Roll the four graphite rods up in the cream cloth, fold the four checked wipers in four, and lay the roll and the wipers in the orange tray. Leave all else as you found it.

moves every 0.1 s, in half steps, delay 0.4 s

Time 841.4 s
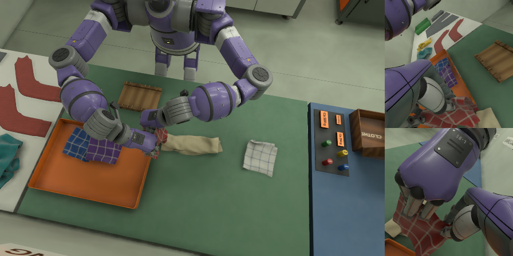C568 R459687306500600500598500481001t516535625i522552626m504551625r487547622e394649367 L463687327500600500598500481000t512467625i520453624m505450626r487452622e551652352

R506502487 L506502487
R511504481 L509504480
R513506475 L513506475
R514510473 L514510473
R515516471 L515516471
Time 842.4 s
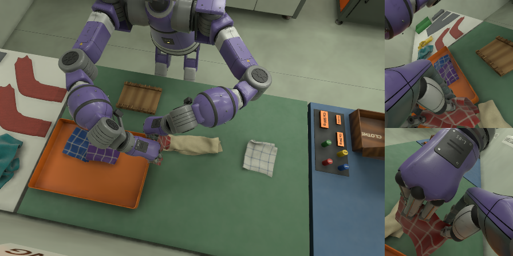C568 R463690298500600500598500481001t516535625i522552626m504551625r487547622e405650363 L467690319500600500598500481000t512467625i520453624m505450626r487452622e551654351

R499530494 L499532494
R484520501 L484522501
R469514505 L471514507e481502492
R458510507 L460508509e476494488
R458510507 L458508507
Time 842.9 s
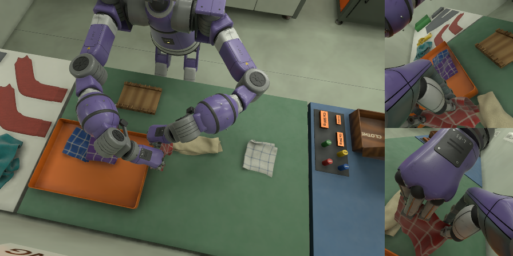C568 R465699295500600500598500481001t516535625i522552626m504551625r487547622e410655363 L468699316500600500598500481000t512467625i520453624m505450626r487452622e550658351

R461510507 L463510508501500498500
R464508506500500497500e466502510 L463510508500500497500
R463510508 L464512506
R464512506500500497500 L465514508498500499500
R465518508 L467518509500500497500
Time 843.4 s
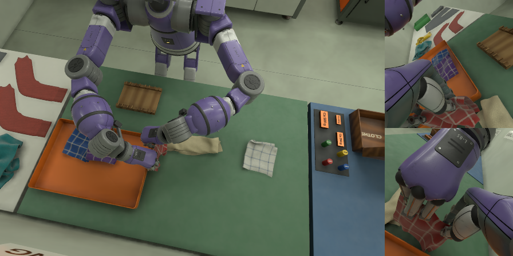C568 R456702296500600500598500481001t516535625i522552626m504551625r487547622e401657365 L460702317500600500598500481000t512467625i520453624m505450626r487452622e544659349

R467520506500500497500 L467518506
R467522506 L467520506
R469522505 L468524507498500499500
R469524505501500498500 L471524507500500497500
R472524505500500497500 L472526505500500497500
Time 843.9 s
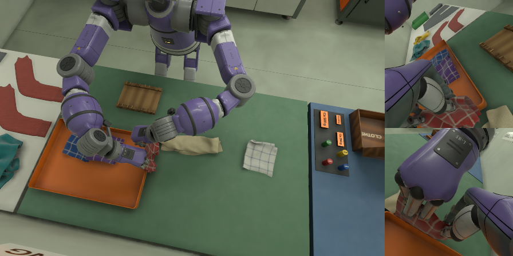C568 R446706298502600499598498481001t516535625i522552626m504551625r487547622e393660368 L450706319503600500598497481000t512467625i520453624m505450626r487452622e537660347

R472528505500500497500 L475528504
R474530506500500497500 L474530506500500497500
R475530504500500497500 L477528506500500497500
R475530504500500497500 L475530504498500496500
R475530504500500497500 L475530504
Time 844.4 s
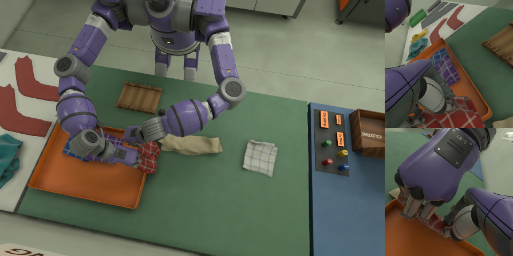C568 R439712300504600499598496481001t516535625i522552626m504551625r487547622e388664371 L443712321504600499598495481000t512467625i520453624m505450626r487452622e530663346

R475530504501500496500 L475530504500500497500e472504498
R473530503e491508509 L475530504500498497500
R475530504500500497500 L474528506498500496500
R472526505498500496500 L474528506498500496500
R471526507499500494500 L473526508499500494500
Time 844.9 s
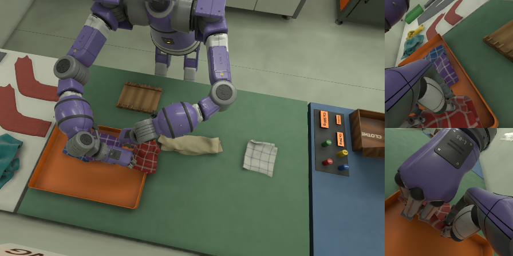C568 R433720301507600499598493481001t516535625i522552626m504551625r487547622e385669373 L437720322507600499598493481000t512467625i520453625m505450626r487452622e522666345

R469522505499500494500 L471522507499500494500
R468522507499500494500 L468520507499500494500
R467518506 L467518506
R467514506500500497500 L465514508
R469510505 L469510505
